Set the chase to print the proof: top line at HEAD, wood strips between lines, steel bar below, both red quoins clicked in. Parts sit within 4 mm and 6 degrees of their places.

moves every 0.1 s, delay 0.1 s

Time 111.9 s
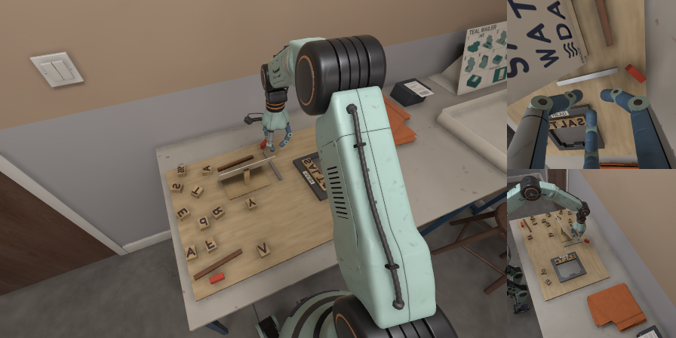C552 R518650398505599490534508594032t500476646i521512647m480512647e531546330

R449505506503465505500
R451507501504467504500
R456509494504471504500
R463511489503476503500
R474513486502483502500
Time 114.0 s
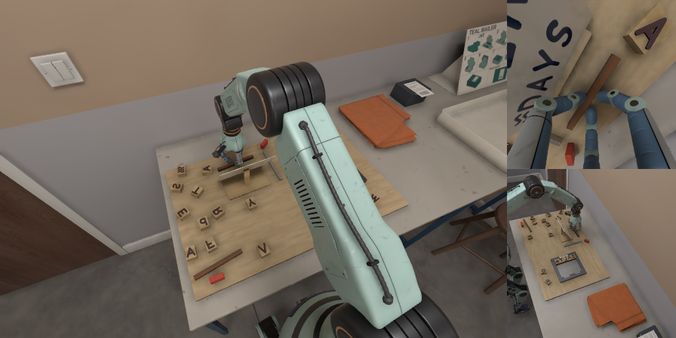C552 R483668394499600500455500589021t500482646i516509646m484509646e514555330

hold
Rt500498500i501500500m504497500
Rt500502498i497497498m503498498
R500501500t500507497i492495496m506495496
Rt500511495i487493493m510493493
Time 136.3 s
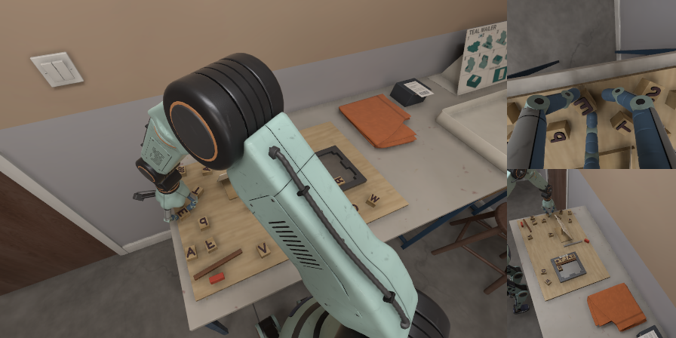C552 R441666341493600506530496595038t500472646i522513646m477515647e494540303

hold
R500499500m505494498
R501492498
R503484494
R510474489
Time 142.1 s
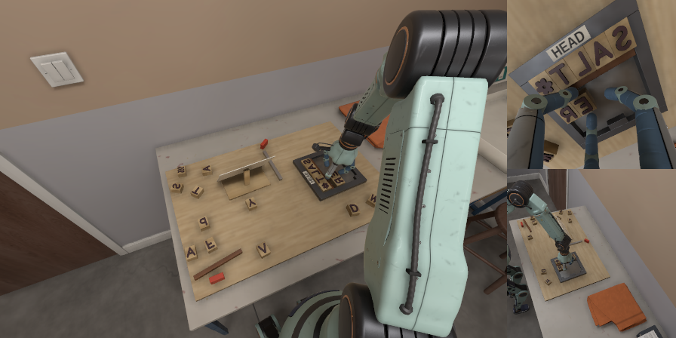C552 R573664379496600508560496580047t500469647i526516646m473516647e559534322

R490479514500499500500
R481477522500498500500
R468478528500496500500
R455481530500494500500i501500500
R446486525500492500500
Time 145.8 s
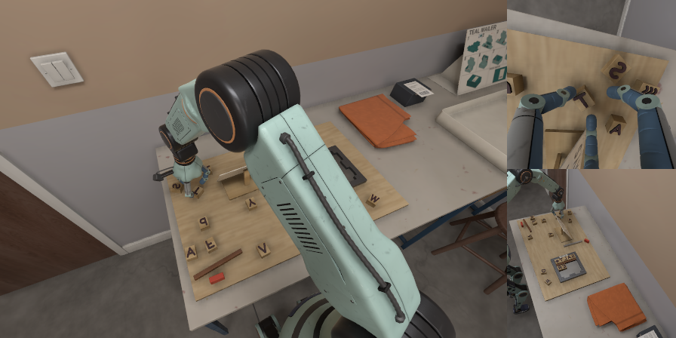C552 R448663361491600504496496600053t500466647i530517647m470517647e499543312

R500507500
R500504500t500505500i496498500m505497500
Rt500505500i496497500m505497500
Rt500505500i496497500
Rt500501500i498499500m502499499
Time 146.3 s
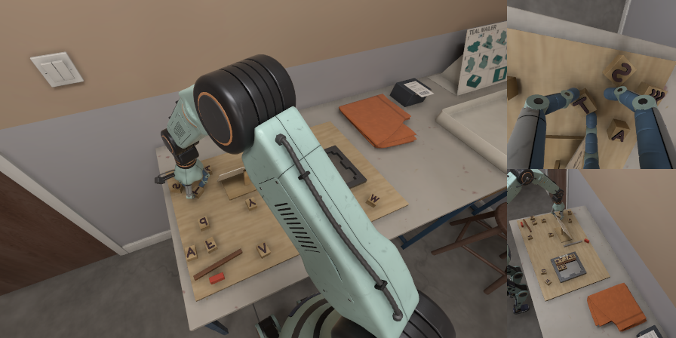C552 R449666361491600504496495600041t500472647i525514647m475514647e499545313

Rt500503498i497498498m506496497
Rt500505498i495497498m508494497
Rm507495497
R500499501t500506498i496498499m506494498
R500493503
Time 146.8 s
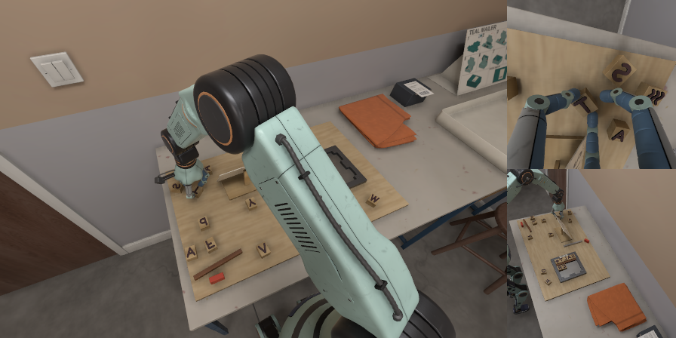C552 R449666362491600504496495600035t500472646i519511645m478515646e499545313

R501486508t500506498m504493498
R507481520500501500500m504492498
R515480531500503500500
R527483539500506500500
R538486542500508499500
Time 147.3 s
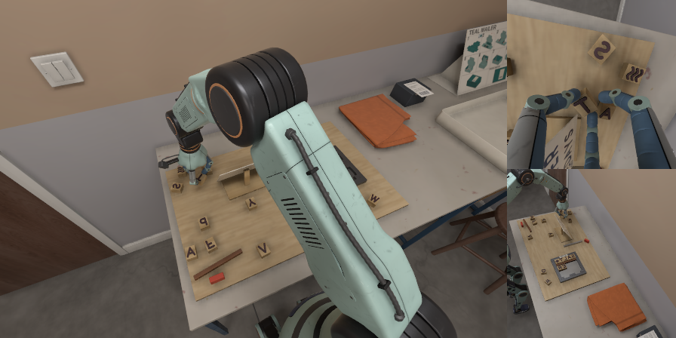C552 R453658372491600505499495600034t500473646i518510644m478515647e502543315

R548489540500509499500
R553492536500509500500
R557494531500510500500
R558495526500510500500
R560497523500510500500
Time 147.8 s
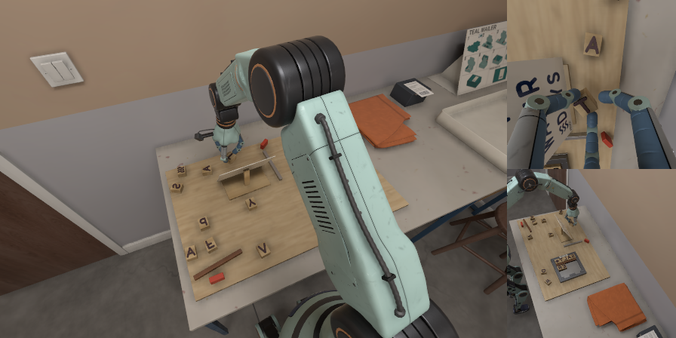C552 R481653391492600505516496599034t500473646i518510644m477515647e515543322

R561498520500511499500
R562499516500511499500
R563499512500510500500
R564499509500510500500
R564500506500511499500m504491498
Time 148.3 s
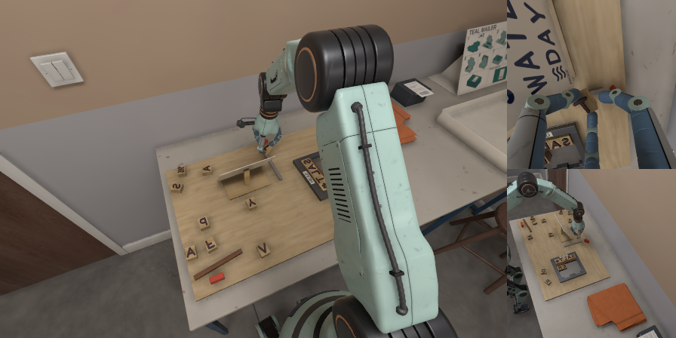C552 R515652400493600506535496594034t500473646i518510644m477515647e531540326

R563501502500510499500
R563502498500510500500
R563503492500510500500
R561503487500509499500
R555504482500508499500
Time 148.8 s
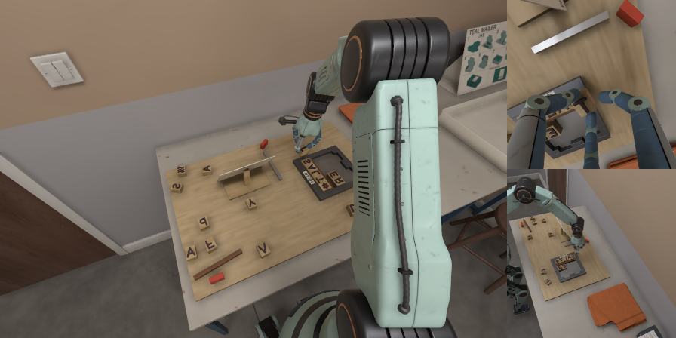C552 R549653399494600508552497585035t500473646i518510644m476513647e546538326

R547505479500507499500m506493497
R534507479500505500500
R523507480500503500500
R513507485
R505506491
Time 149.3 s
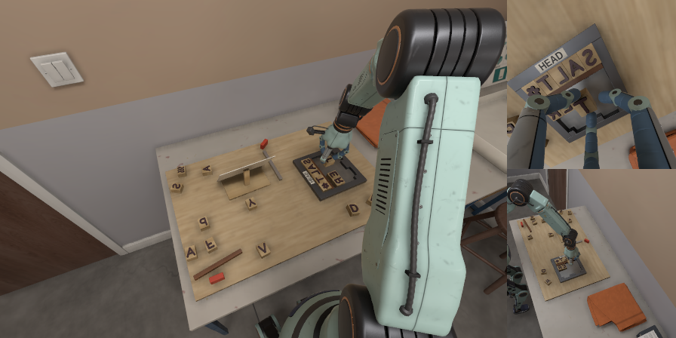C552 R569656389495600509560496580035t500473646i518510644m476514647e556534322

R501504496
R500502499
hold
R500500500
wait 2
R499504500500500499500
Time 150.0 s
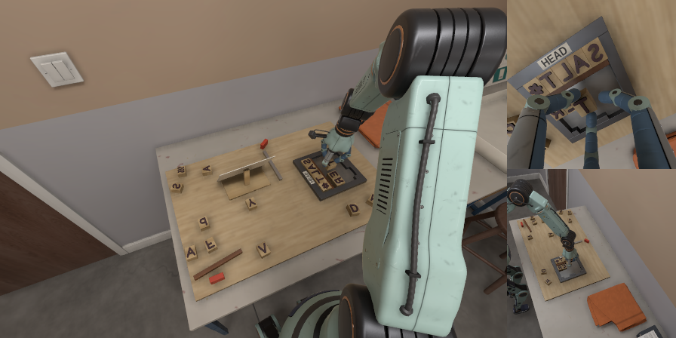C552 R570658387495600508560496580035t500473646i518510644m476514647e557534322

R499509500
R500512500500499499500
R500512500
R500510499
R500507498
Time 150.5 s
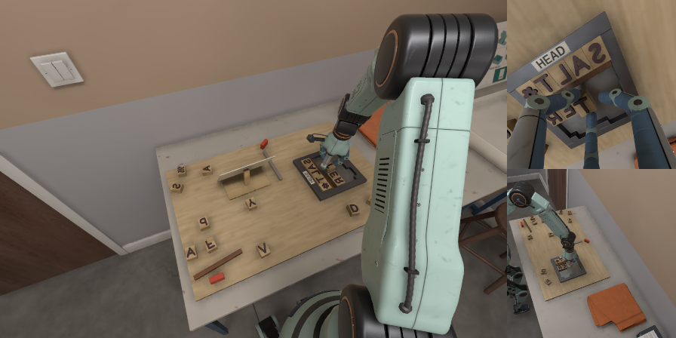C552 R570662387497600508559495580035t500473646i518510644m476514647e557536324

R500505498
R501503498t500504499m505494498
Rt500501500m502498499
Rt500499500i501501500m499501500
R500499500t500497500i503502500m497502500
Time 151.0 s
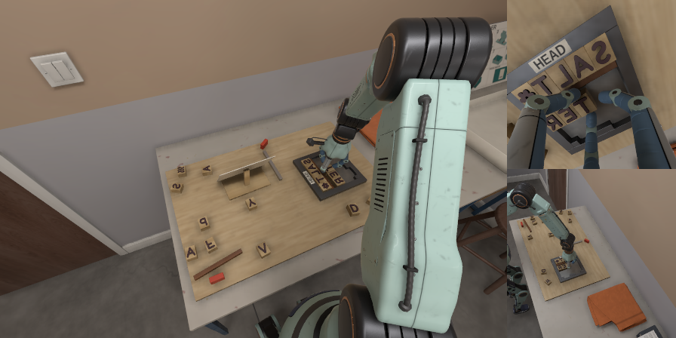C552 R570665386497600508559495580035t500472647i518510644m476514647e557537325

Rt500497500i504502500m496501500
hold
Ri504502501m498501500
Ri505503502
hold
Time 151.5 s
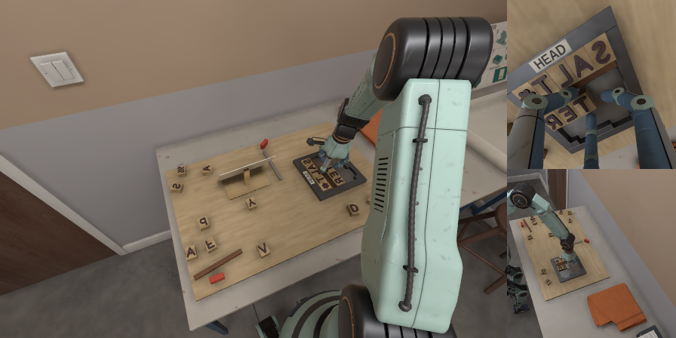C552 R570664386497600508559495580043t500469647i522512644m472515647e557537325

Ri504502501m501500499
hold
hold
R499493502
R497485505t500497500i503502500m497502500
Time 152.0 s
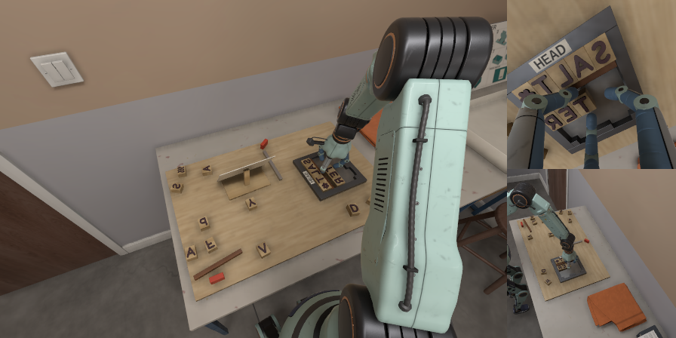C552 R570664386497600508559495580047t500469647i527515646m473516646e557537325

R487480512500501500500
R476480519
R461483521500502500500
R449487520500503500500
R442490517500503500500
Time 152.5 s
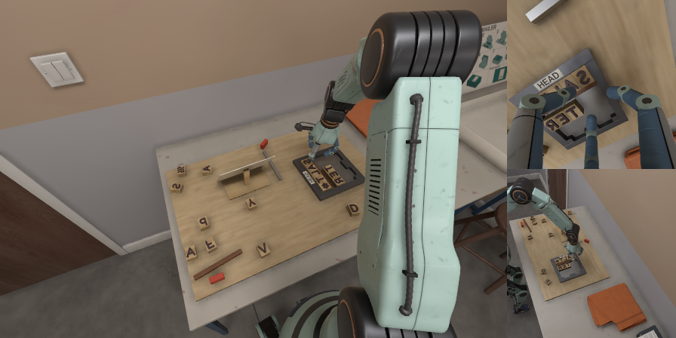C552 R557654394497600508561495579053t500466647i530517646m470518647e552535324

R440493513500502500500
R438495510500502501500
R437497507500503501500
R437498505500503500500
R438499503500503500500
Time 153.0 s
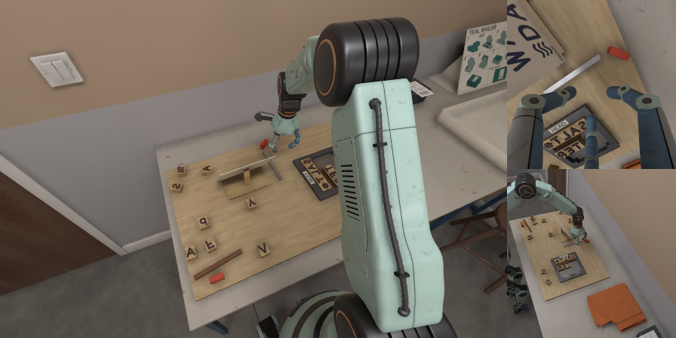C552 R523651400497600508565496576053t500466647i530517646m470518647e537538325

R438499500501503501500
R439500498501503501500
R439501496500502501500
R438502493500502501500
R438502491500503501500
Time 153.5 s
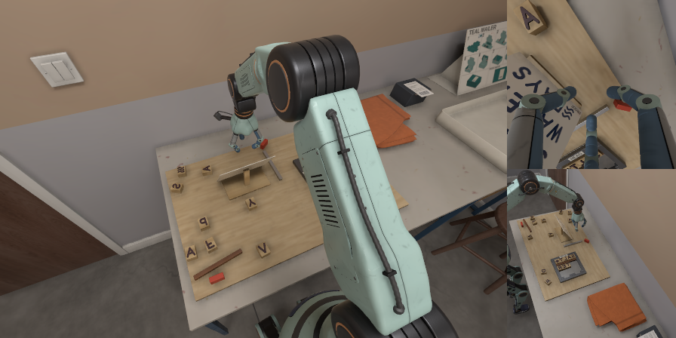C552 R489651399497600508569496572053t500466647i530517646m470518647e521543325

R442503488500503500500
R448505485500502500500
R456506483500502501500
R467507483
R477508484
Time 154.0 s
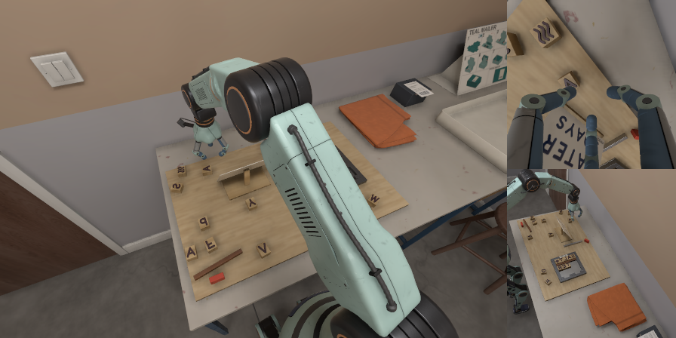C552 R461654392498600508572496569053t500466647i530517646m470518647e506550323

R488508488
R495507493
R499504497500501500500
hold
hold
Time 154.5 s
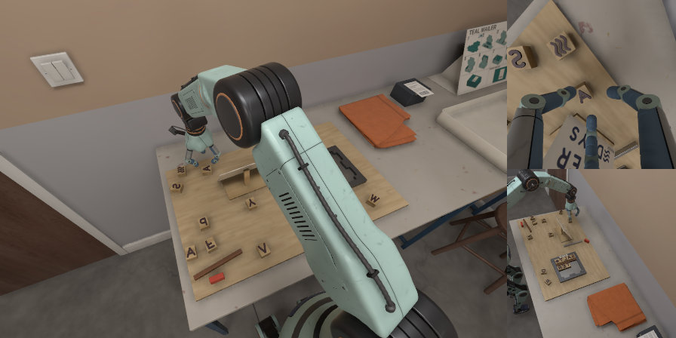C552 R456657387497600508573496568053t500466647i530517646m470518647e503551321

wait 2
R500505500
R500511500
R500516500501499500500
R500516500
R500514500
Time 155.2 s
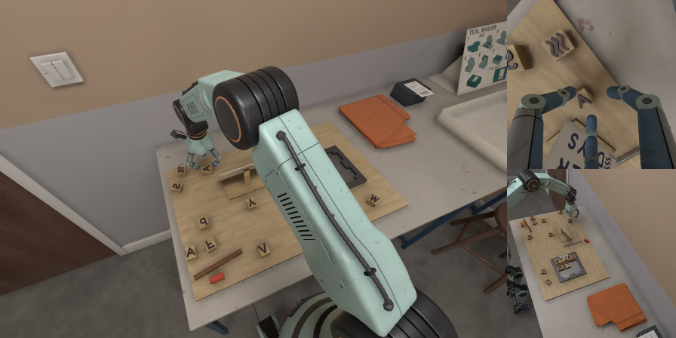C552 R456662387497600509573496569053t500466647i530517646m470518647e502553322

R501511500t500505500i495497500m504497500
R501508500i492495500
R500504500t500505500i496498500
Rt500505500i496498500m504498500
Rt500505500i497499500m504498500
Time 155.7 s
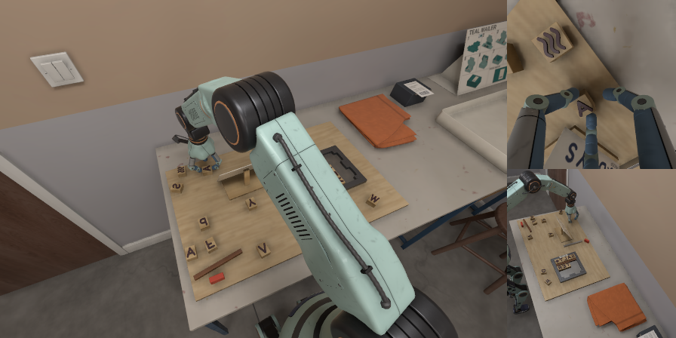C552 R457666387497600509573496569043t500471647i524514646m474515647e501556323

Rt500501500m501499500
Rt500503499i497498499m504497499
Rt500505498i495497498m507495497
hold
R500499500t500507498i496497499m507494498
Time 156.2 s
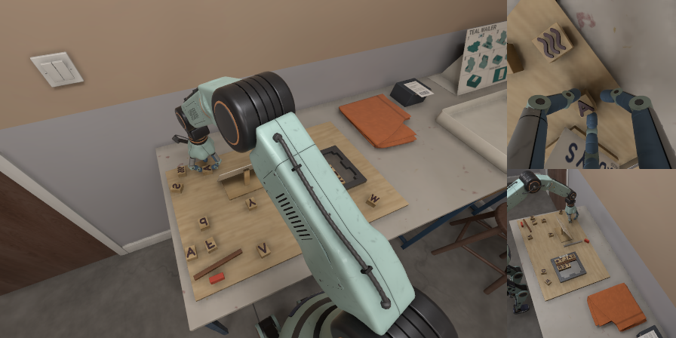C552 R457666387497600509572496569036t500473647i520511645m476515646e501556323

R500493502m505494498
R503486505
R511480512m505493497
R522479518499499500500
R536482522499498500500
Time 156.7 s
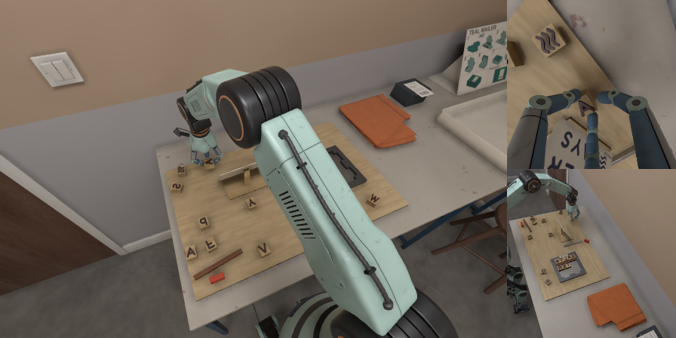C552 R460660391497600509572496569033t500474647i517509645m477516646e503554323

R548485523500498500500
R555490520500497500500
R559492517500497500500m504492498
R560495514500497499500
R561496511500497499500
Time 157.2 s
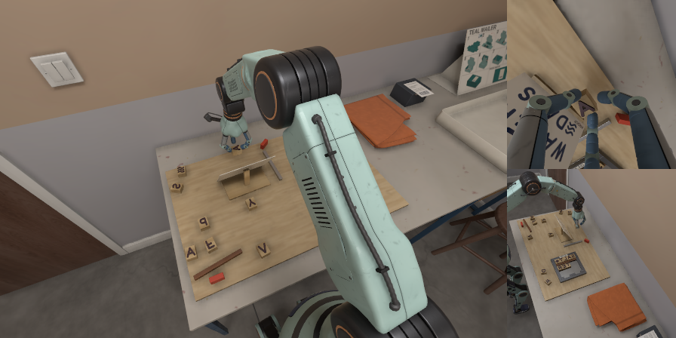C552 R487653402496600509569496572033t500474647i517509645m477515646e517548327

R561498507500497499500
R561498506500497499500
R561499503500497499500
R561500501500498500500
R562501499500497500500
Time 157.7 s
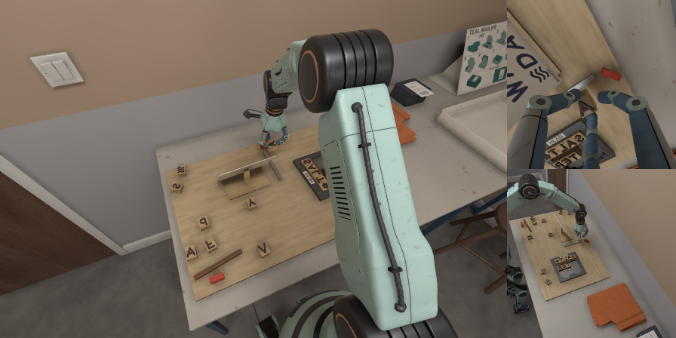C552 R521652405497600509565495576033t500474647i517509645m476515646e532542328

R560501497499497499500
R559502494499497499500
R559503490500498499500
R552504487500498499500
R544505485500498499500
